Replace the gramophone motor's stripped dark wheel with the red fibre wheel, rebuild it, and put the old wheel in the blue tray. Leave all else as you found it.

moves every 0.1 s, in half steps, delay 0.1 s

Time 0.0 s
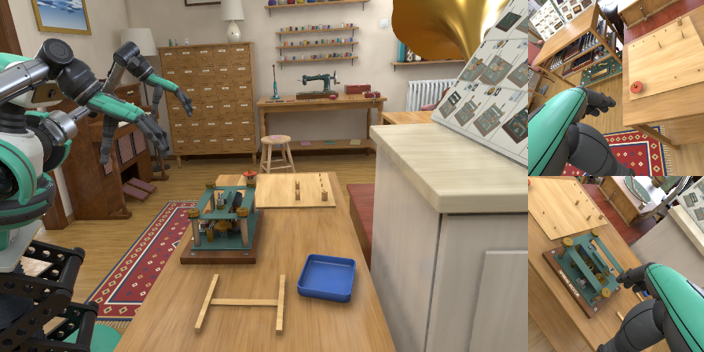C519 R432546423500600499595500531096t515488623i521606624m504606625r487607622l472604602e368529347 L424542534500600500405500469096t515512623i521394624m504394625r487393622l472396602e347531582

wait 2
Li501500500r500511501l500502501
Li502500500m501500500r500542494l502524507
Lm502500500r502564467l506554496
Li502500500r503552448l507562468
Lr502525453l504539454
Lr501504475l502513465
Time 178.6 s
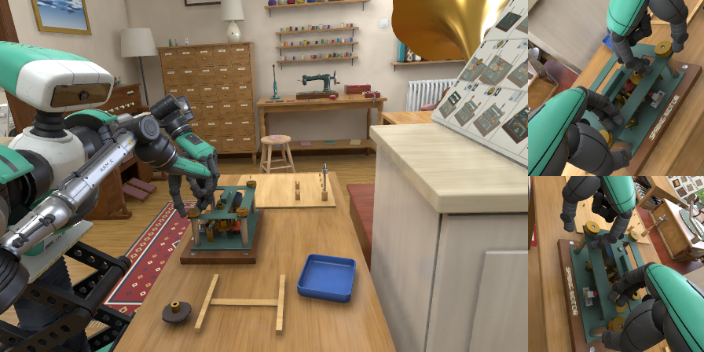C519 R452580427499600498570502571032t515522625i524570625m506570625r490541566l479540560e405559337 L458578461500600500413500550031t515476624i523431625m506430625r490460566l478461559e425544557

R505500450500496500500t501502500 L550500519500494500500i500499500m500501500
R544500448501494502500t497500500 L534500541500494500500
R562498440498496501500t497499500 L531500551499494498500m500499500
R564502463500496500500m497489498 L517500553500494500500t493497500
R560502510500498500500i497492499m499492498 L477500554500494500500t494493499e448500546
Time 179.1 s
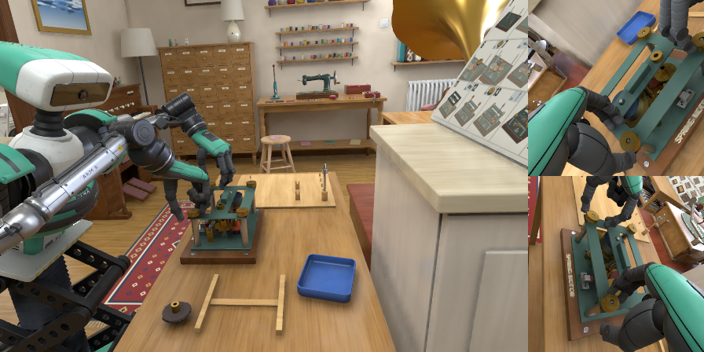C519 R460580417499600498566502575033t515524625i525574626m506571625r490541566l479540560e399560334 L467578471500600500411500545033t516478625i523430625m507430625r490460566l478461559e421546562

R529502550500496500500i499495499m500498500 L448500527502494499500t499498500
R486498553497494499500i500499500m500501500 L448498483500494500500
R459498543499494498500 L461500445500494500500
R452500541502494499500 L458500423501496502500t501500500
R442498523503494501500t511504500e491492492 L480500433503496501500i501511499
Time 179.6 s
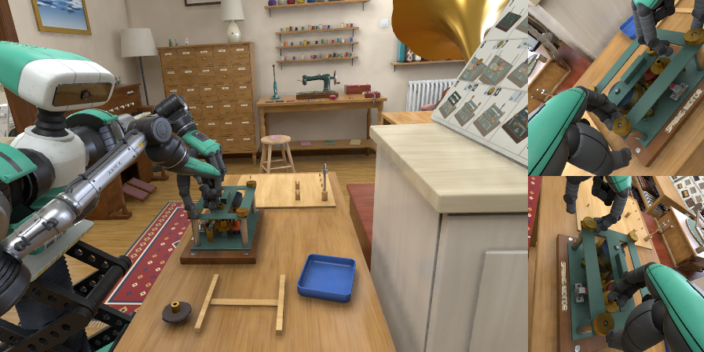C519 R460581427499600498563502578037t499517623i524570626m506570625r490541566l479540560e407561339 L458578466500600500408500539036t514476625i523427626m506423627r490460566l478461559e423544560

R427496488500494500500t520508501 L526498456500496500500m501508498
R458496467t514510499 L549496497i500501500
R523500474500498500500t502502500 L526500534i500499500
R556500486t497500500 L500502546
R540500493
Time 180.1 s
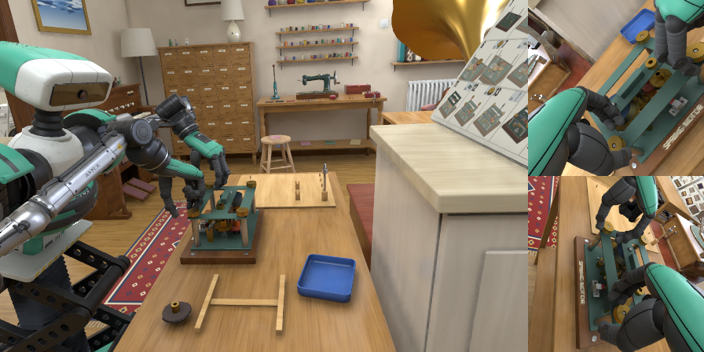C519 R456580423499600498560502580030t517525624i524570626m506571625r490541566l479540560e402560336 L462578467500600500407500537030t515476624i523431625m507430625r490460566l478461559e423544559

Rt498499500m500499500
L497498499
L498498501
hold
hold
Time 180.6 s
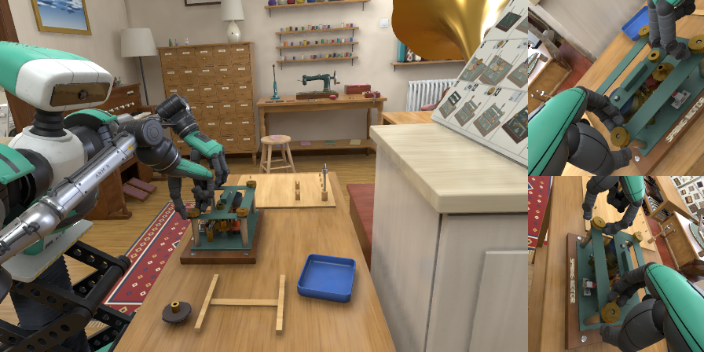C519 R457580423499600498560502580031t515524624i524570626m506570625r490541566l479540560e403560336 L462578467500600500407500538031t515476624i523430625m507430625r490460566l478461559e423545559

R500500500t500502500i500497500m500498500 Lt500497500i500502500m500502500
Rt500504500i500495500m500495500 Lt500495500i500505500m500504500
Ri500494500 Lt500495500m500504500
Rt499504500i500494500m500495500 Lt500495500i500505500m500505500
Rt499503500i500494500m500495500 Lt500496500i500505500m500505500
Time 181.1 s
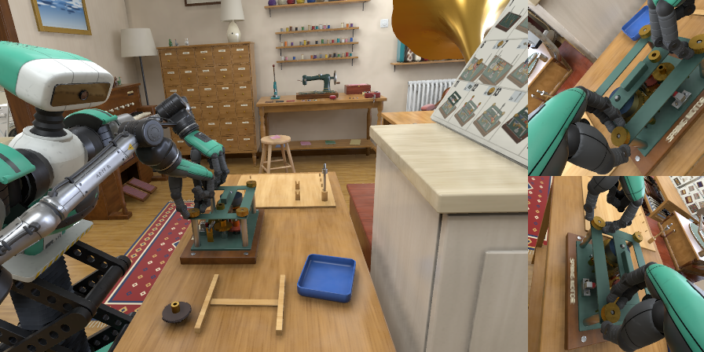C519 R457580423499600498560502580022t515527624i524564626m506565625r490541566l479540560e403560336 L462578467500600500407500538022t515471625i523435625m507434625r490460566l478461559e423545559

Rt500499500i500499500m500495500 Lt500500499i500501500m499500500
Rt500499500i500498499m501500500 Lt501491497i500504498m499504498r500500499
Rt501510498i499494498m500497498r500500499l500500499 Lt502481494i499508497m499508496r500500497l501500498
Rt501519495i498489497m500492496r500500497l500500497 Lt502475491i498512496m500511495
Lr500500497l501500497
Rt501518495i498489497m499491497r500500497 Lm500511496r500500497
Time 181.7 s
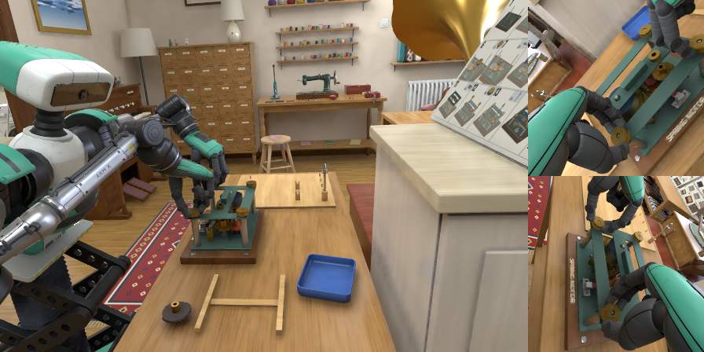C519 R457580423499600498560502580018t515529624i524562626m506562625r490541564l479540557e403560336 L462578467500600500407500538017t515468624i524437625m506436624r490460563l479461557e423545559

Ri498488496r500500497l501500498 Li498512496l500500498
Rt501518494l501501498 Lr500500497l500500498
Rt501519494r500500497l501501498 Lr500500497l500500498
Rr500500497l500500498
R500500500500504500500t502520493i498488496m500491496l500500498 L500498500500504500500r500499497l500499498
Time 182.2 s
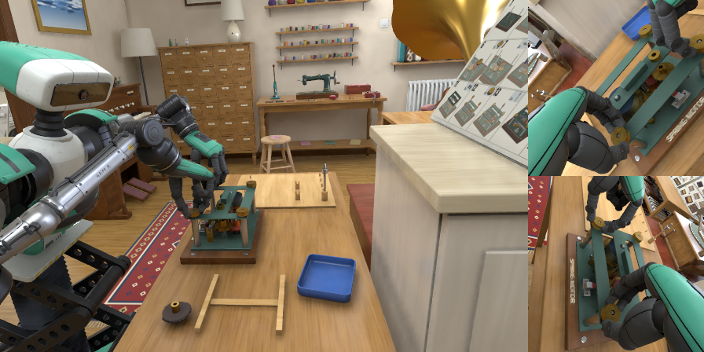C519 R457580423499600498560502580017t515529624i524562626m505561625r490541560l479540554e403560336 L462578467500600500407500538017t515468624i524437625m506436625r491460559l479460554e423545559

R500498500500524500500r500501497l500500498 L500498500500522500500e489498510
R498498501500546500500t502521493i498487496l500501498 L500498500500546500500
R498500501500570500500 L499498498500572500500r499499499l500499498
R498500501500586500500t504522493m500490496r499501498l500501499 L499498498499588503500
R499500498500586500500t507522493 L499498498498586501500
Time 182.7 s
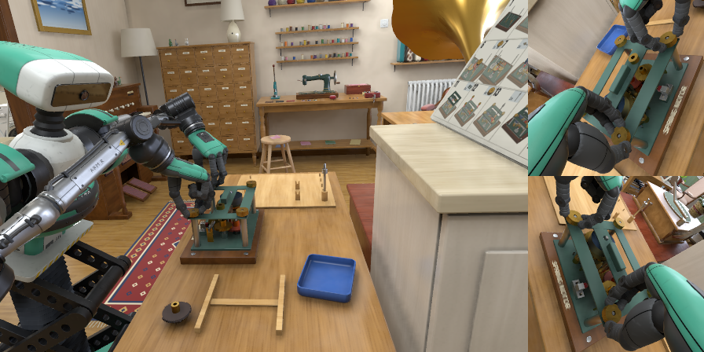C519 R457580423499600498589502545016t510530624i525559625m506563625r490542557l479541552e405558338 L462578468499600501434499575017t519468624i523436625m505438624r490459557l478459551e419548563

R499500498500572500500t510524492i497488496m500487495r499501499 L497498497498572501500t497477492i499513496m500509496r500499499
R499500498500544500500i497489495m499487494r500501499e528488522 L497498497498544501500t495477492
Rt512524491 Lt493477492r500499499
Rt514525491m499486494
Lt492477491i498510497m501509496
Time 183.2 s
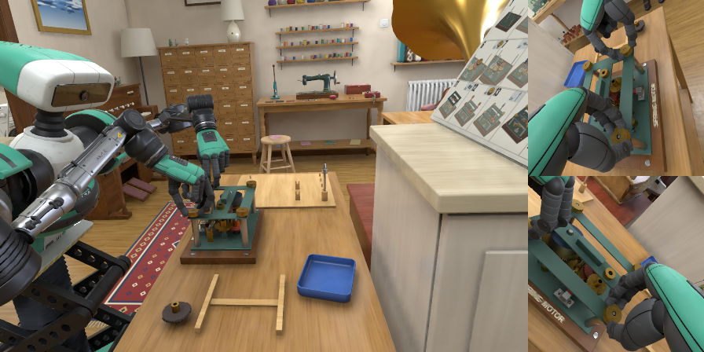C519 R457580423500600498599500513016t509531623i525560625m507563625r490543556l478542551e411556342 L462578467499600500462500593016t519468624i524439625m506437625r490457556l478459551e420551563

Rt511518495i497491497m500489496 L499498498t494482494i499507498m501507497
Rt503506499i499497499m499496499 Lt498494498i500502499m500503499
Rt499500500i500501500m499500500 Lt501500500i500499500m499500500
Rt500499500m499501500 Lt500501500i500498500m499499500
Rt501498500i500502500m500502500 Lt500501500i500498500m500498500
Rt501498500i500501500m500502500 Lt499502500i500497500m500497500
Rt502494500i499506500m500505500r500499501l500499501 Lt499506500i500494500m500494500r500501502l500501501
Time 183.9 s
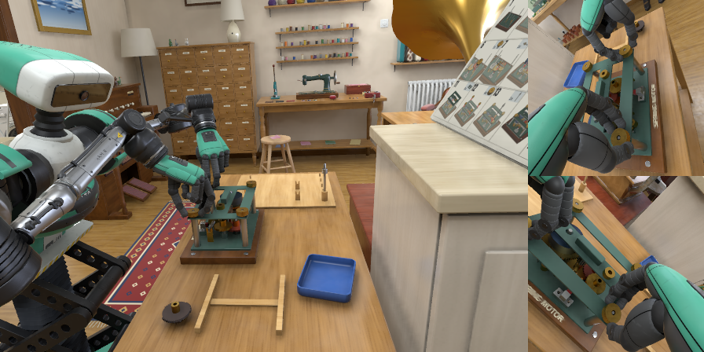C519 R457580423500600498599501513021t508528624i525563625m506566626r490543556l478542551e411556342 L462578467499600500462500593021t520472625i524436625m505435625r490457556l478459551e420551563

Rt504494500i499509499m500506499r500499502l500499504 Lt496507499i500494500m501495500l501503503
Rt505496500i499509499r500498506l500499503 Lm501496500r500502506l500502505
Rt504498501i499504500r500499504l501499506 Lt496502500r500501504
Rt503500501 Li500499500l500500503
R498492501r500498503 L498492501r500500502l500499503
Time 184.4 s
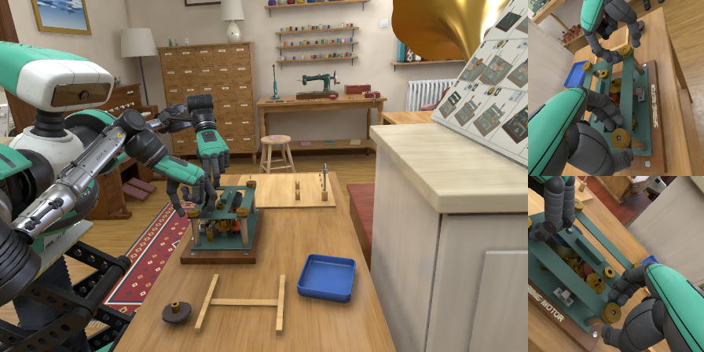C519 R457580423499600498599501513034t514522624i524571625m506571625r490541561l479540558e411556342 L462578467499600500462500593033t516478624i524430625m506429625r490459561l478461556e420551563

R498484501r500498503l500500502 L500484500r500500502e498486501
R499472498r500499503 L503468501500496500500r500500502l501500503e501484497
R499462496l500499501 L505458503502492499500r500500502e503478495
R500460487500498500500r500501501 L516452505502488499500r500500502e508484491
R498464475r500501501 L535454510499484498500r500500502e507480489
